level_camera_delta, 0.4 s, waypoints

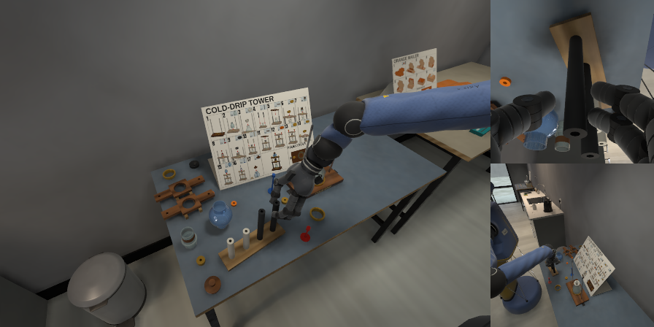R 104 622 450, -45 88 -11, 22 -1 -97, 35, tips 0 -29 176, 15 28 178, -15 28 178. Base. Head -10 43. Camera 774, 0 69 73, 100 0 0

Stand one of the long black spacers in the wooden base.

R501530501500500500492t500506499i500496499m500495499 B500500500
